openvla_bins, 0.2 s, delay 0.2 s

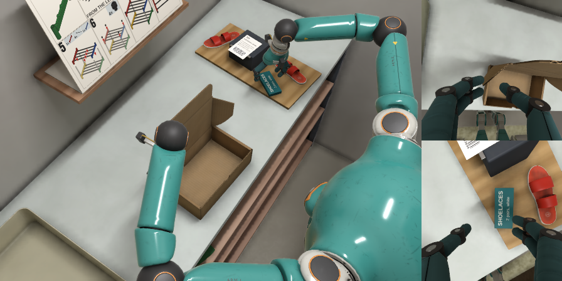R 205 -235 1486, -11 43 89, 92 -30 26, 71, tips 0 -45 146, 12 43 147, -12 44 147. L -125 63 1108, -18 30 94, 50 -79 35, 26, tips 0 22 145, 12 -21 147, -12 -21 147. Base. Camera 1195, 0 -57 -82

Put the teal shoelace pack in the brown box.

131 126 133 128 129 128 144 128 128 128 128 128 128 128 128 128 128 128 128 128 128 128 53 128 128 128 128 128 128 128 128 128 128 128 128
